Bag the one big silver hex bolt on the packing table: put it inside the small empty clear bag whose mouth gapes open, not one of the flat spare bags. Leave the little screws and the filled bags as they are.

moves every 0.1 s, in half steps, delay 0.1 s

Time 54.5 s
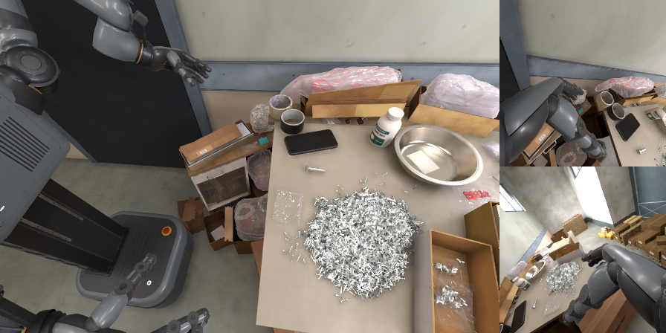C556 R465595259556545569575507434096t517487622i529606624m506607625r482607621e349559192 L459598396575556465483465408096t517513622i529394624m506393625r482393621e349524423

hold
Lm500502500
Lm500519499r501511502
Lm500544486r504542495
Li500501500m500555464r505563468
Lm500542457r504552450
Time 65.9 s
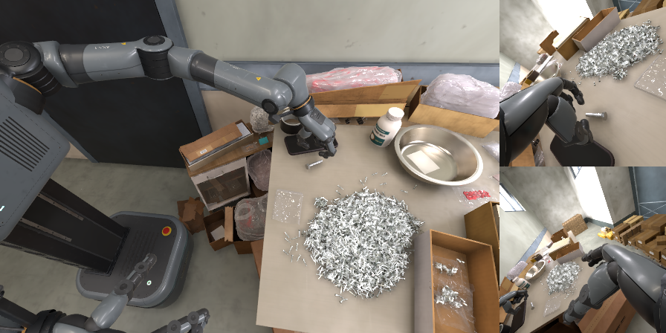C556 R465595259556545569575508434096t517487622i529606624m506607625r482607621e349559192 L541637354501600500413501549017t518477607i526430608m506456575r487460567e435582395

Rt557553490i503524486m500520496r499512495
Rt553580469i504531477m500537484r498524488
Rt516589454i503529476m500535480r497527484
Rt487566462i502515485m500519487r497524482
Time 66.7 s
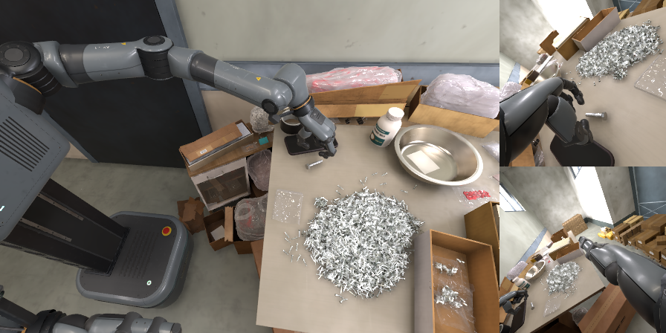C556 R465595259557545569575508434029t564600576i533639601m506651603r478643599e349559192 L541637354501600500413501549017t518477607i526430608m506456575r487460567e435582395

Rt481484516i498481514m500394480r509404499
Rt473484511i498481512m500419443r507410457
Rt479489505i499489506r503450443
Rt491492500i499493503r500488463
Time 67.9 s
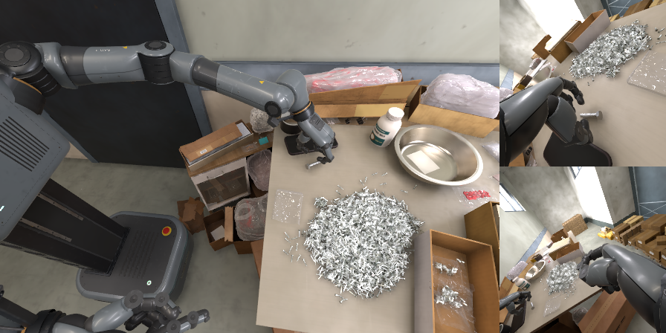C556 R465595259557545569575507434000t536577595i529607623m506540565r487538560e349559192 L540643352501600500419501559017t518477607i526430608m506456575r487460567e436584391

L499530496500504500500
L498518499
L499510502
hold
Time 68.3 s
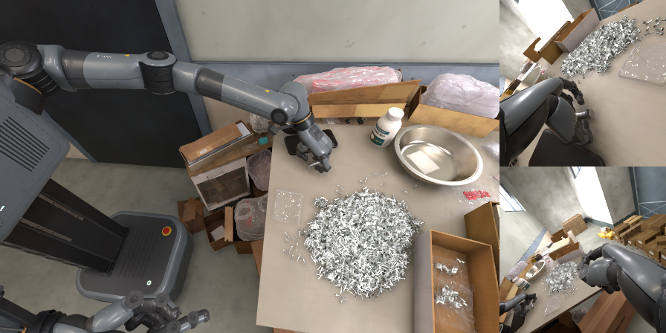C556 R465595259557545569575508434000t535577595i529607623m506540565r487538560e349559192 L540650350500600500422500563017t518477607i526430608m506456575r487460567e437587386

hold
hold
L500500500
L500502500
L500504500
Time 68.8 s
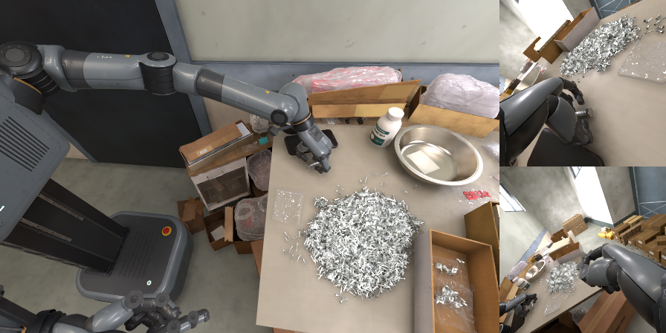C556 R465595259556545569575508434000t535577595i529607623m506540565r487538560e349559192 L540651350500600500422500563017t518477607i526430608m506456575r487460567e437588386

L500508500
L500510500
L500510500
L500510500
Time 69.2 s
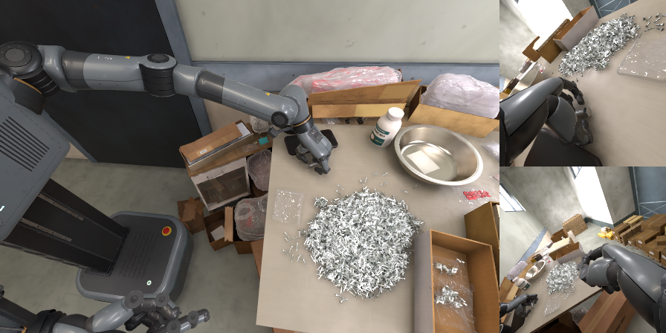C556 R465595259556545569575508434000t535577595i529607623m506540565r487538560e349559192 L540652350500600500422500563017t518477607i526430608m506456575r487460567e437588385

L500512500
L500500500i500500501
hold
hold
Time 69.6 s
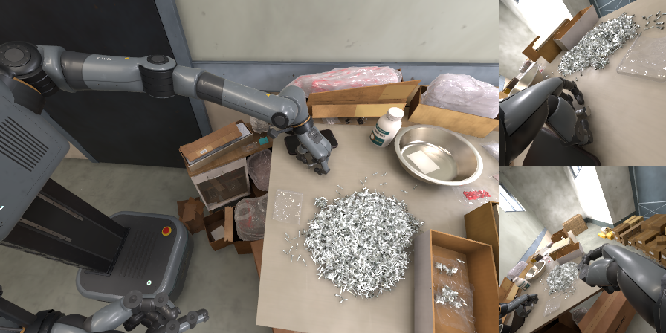C556 R465595259556545569575508434000t535577595i529607623m506540565r487538560e349559192 L540653350500600500422500563017t517477607i526431609m506456575r487460567e437588384

hold
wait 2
Lt500498500i500503500
Lt500495500i500505500
hold
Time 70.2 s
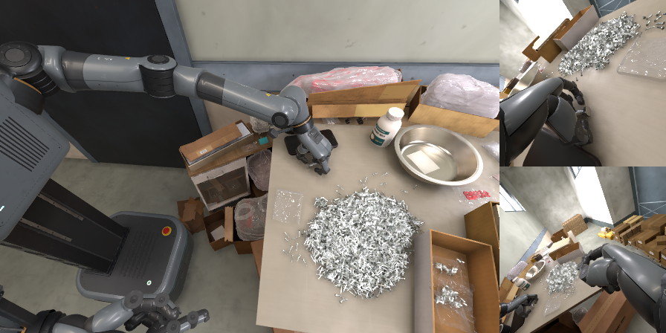C556 R465595259557545569575508434000t535577595i529607623m506540565r487538560e349559192 L540653350500600500422500563015t517476607i526432609m506456575r487460567e437589384

Li500505500
L500502500500502500500i500505500
Lt500499500i500505500
Lt500498500i500505500
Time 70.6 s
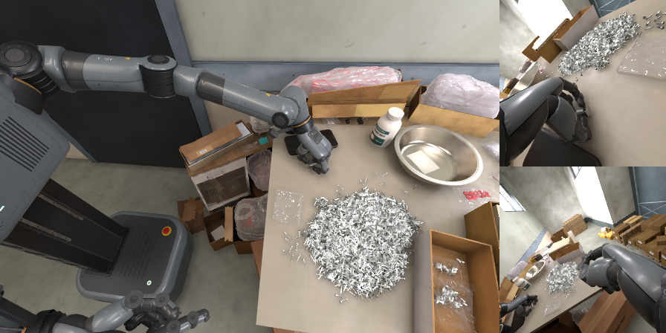C556 R465595259557545569575507434000t535577595i529607623m506540565r487538560e349559192 L540653350500600500423500563009t518472607i525437609m506456575r487460567e437589384

Lt500497500i500504500
Lt500497500i500504500
Lt500497500i500504500
Lt500496500i500504500
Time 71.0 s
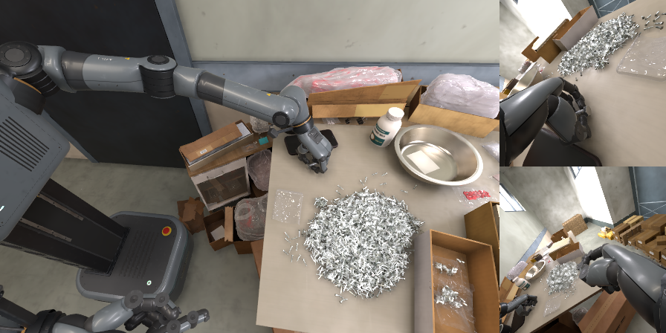C556 R465595259556545569575507434000t535577595i529607623m506540565r487538560e349559192 L540653350500600500423500564003t518469607i525443608m506456575r487460567e437588383

Li500504500
Lt499500500i500501500r500500499
Lt500498499i500502498m500500498r500500498
Lt501496498i500504497m500500497r500500497
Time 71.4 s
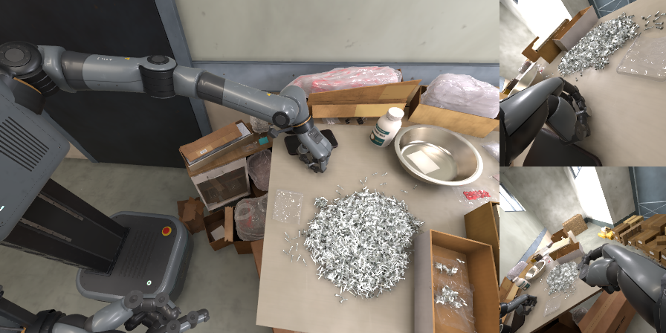C556 R465595259557545569575507434000t535577595i529607623m506540565r487538560e349559192 L540653350500600500423500564000t517467607i525445609m506456575r487460567e437588383

Lt501495498r500500497
R503508503500498500500 L500500500t501494498i500505497m500500497r500500497
R506518506501494498500 L498494499i500505498m500500497r500500497
R514536513501488498500 L496484494502498501500m500500497r500500497
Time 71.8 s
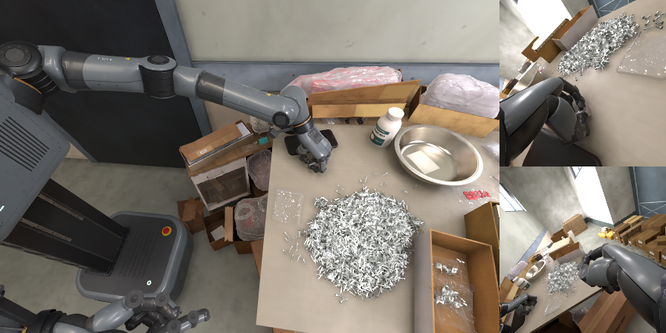C556 R465596259556545570575508434000t535577595i529607623m506540565r487538560e349560192 L540653350500600500423500564000t517466606i525446608m506456572r487460563e437589383

R520552522501484496500 L491474488i499506498m500500497r500500497
R524568529502480494500 L483464475499498502500m500500497r500500497
R529580533502476494500 L472460465497496501500
R531586538502474494500 L465464456497490503500t501494498m500500497r500499498
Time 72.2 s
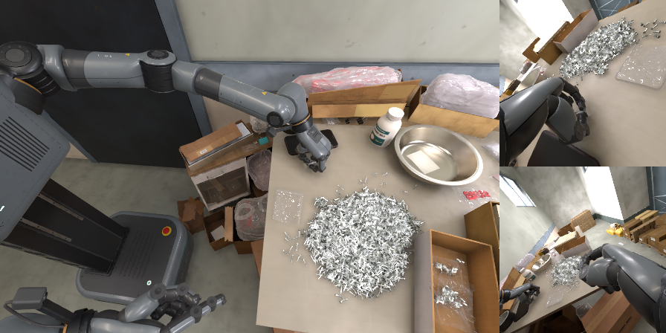C556 R470609264547542577584506446000t535577595i529607623m506540565r487538560e357578191 L537647346500600500422500562000t517466607i525446609m506456568r487460559e435586392

R531586538502474494500 L463474455494484504500
R528576535502476494500 L470484460492480504500
R524564528502480494500 L473494467494478506500i500506496m500499498r500499499
R524558523502482494500 L473498467493474508500
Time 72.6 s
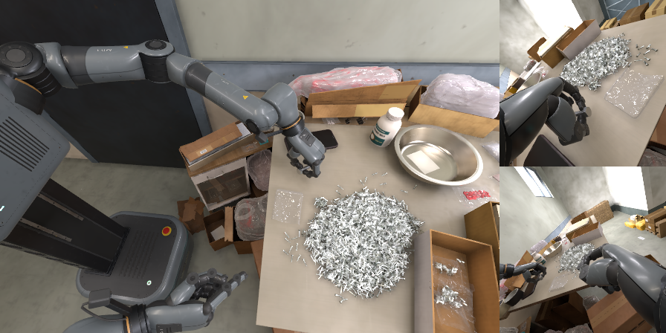C556 R476626273534539586593503462000t535577595i529607623m506540565r487538560e371580194 L530642337498600496415500552000t516466607i525446609m506456565r487459558e433586398

R522556521501482496500 L472498465491470507500e497502508
R519552519501484498500 L470500460489468507500e497500508
R514540515499488497500 L466500457489466507500
R507524509 L465498456491464507500
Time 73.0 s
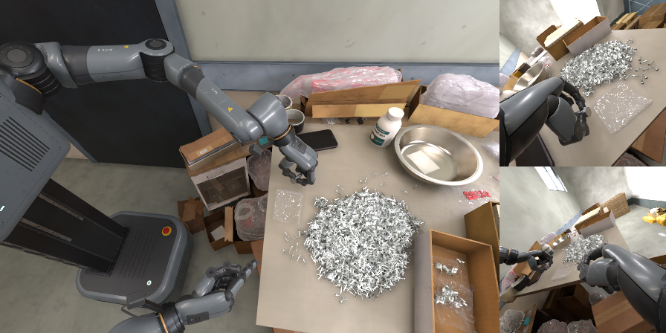C556 R480636277524537589596501473000t535577595i529607623m506540565r487538560e383576198 L525642331494599490406498534000t516466607i525446609m506455564r487458557e433586399

R501508503500498500500 L465498456490464509500
R500502500 L466498457488466509500
L466500458489466507500
L468500459491466507500
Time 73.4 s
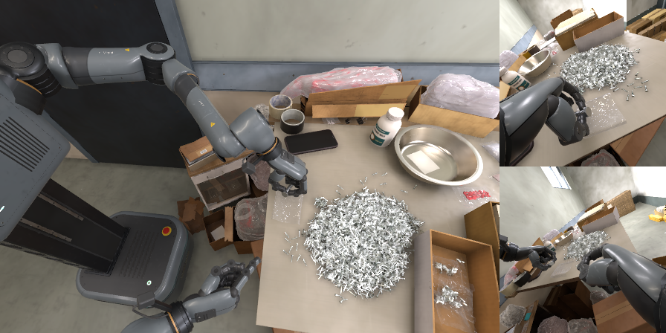C556 R480640278522537590597500476000t535577595i529607623m506540565r487538560e386577199 L516641320492598480400493506000t516466607i525446609m506455564r487458557e433590398

L471498462491470507500
L475498468494474506500t503495499r500499499
L480500478496482505500
L488500487497490503500
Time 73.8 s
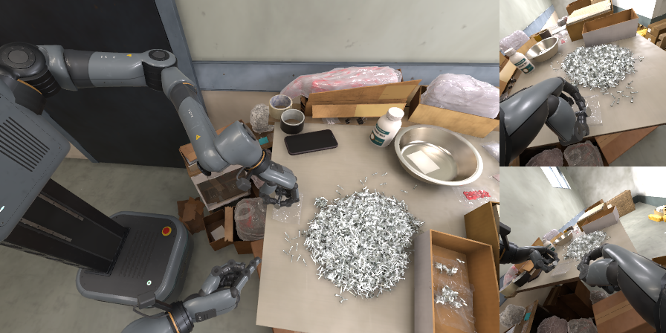C556 R481640278522537590597500476000t535577595i529607623m506540565r487538560e386577199 L511641313493596473402489487000t517466607i525446609m506455564r486458557e433592395

L496500494
hold
hold
L498498493497500501500
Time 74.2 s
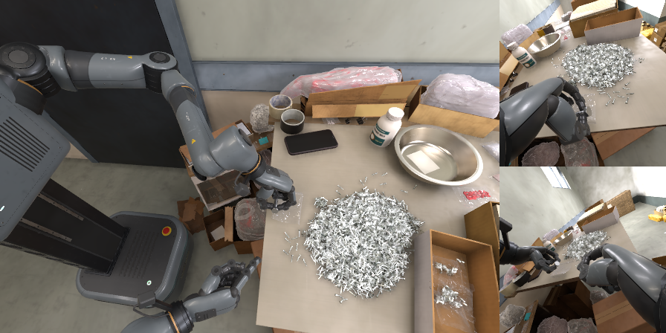C556 R481640278522537590597500476000t535577595i529607623m506540565r487538560e386577199 L509641311493596471402487482000t518466607i525446609m506455564r486457556e433592394

L496498486493500502500
L492498474487502502500e498504499
L490498463482502504500e499504496
L488498456477502505500
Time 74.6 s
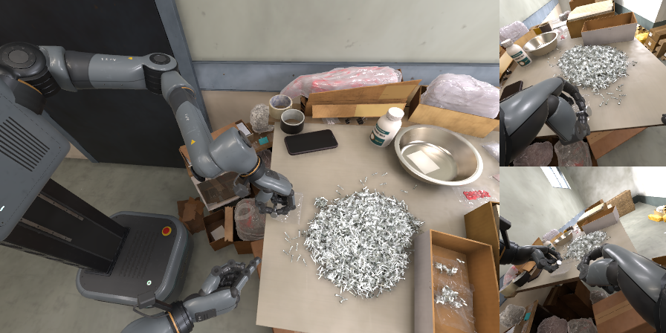C556 R481640278522537590597500476000t535577595i529607623m506540565r487538560e386577199 L508641305490592463403484485000t518466607i525446609m506455564r486457556e433593393

L489500454475502506500
L491508459475502504500
L492516470477502505500
L495520483484500503500
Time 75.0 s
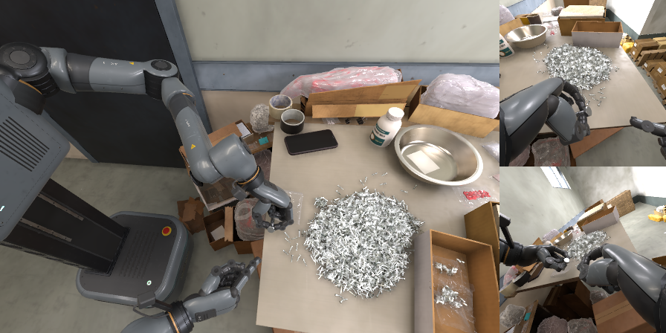C556 R481640278522537590597500476000t535577595i529607623m506540565r487538560e386577199 L506642296486584447403478489000t518466607i525446609m506455564r486457556e432598392

L496520492491500501500
L499514497
L499510502
hold
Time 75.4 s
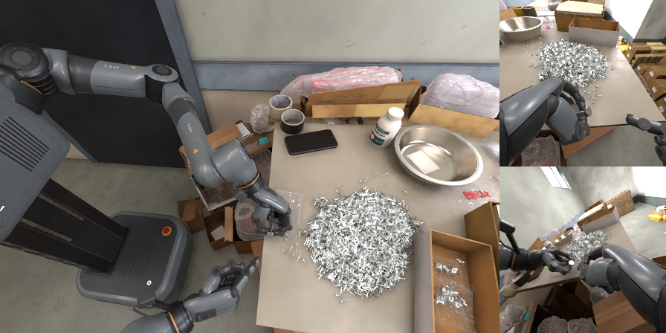C556 R481640278522537590597500476000t535577595i529607623m506540565r487538560e386577199 L505646295486582444403477490000t518466607i525446609m506455564r486457556e431600391

hold
hold
L500500500
L500502500
L500504500
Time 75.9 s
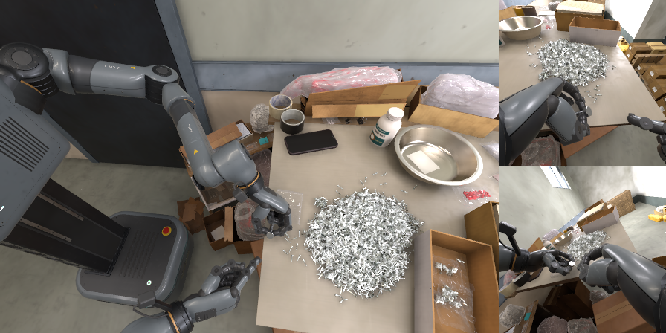C556 R481640278522537590597500476000t535577595i529607623m506540565r487538560e386577199 L505646295486582444403477490000t518466607i525446609m506455564r486457556e431600392

L500506500
L500506500
L500506500
L500504500
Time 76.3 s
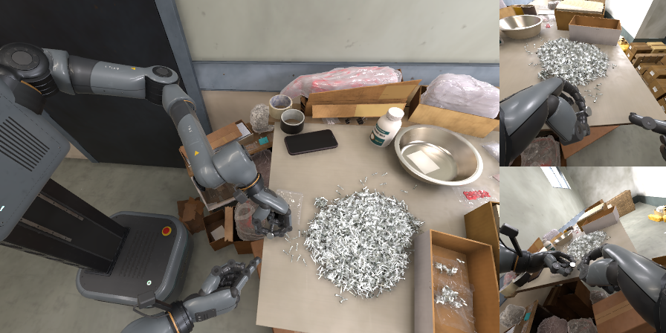C556 R481640278522537590597500476000t535577595i529607623m506540565r487538560e386577199 L505647295486582444403477490000t518466607i525446609m506455564r486457556e431601391

L498504499
hold
hold
L500500500
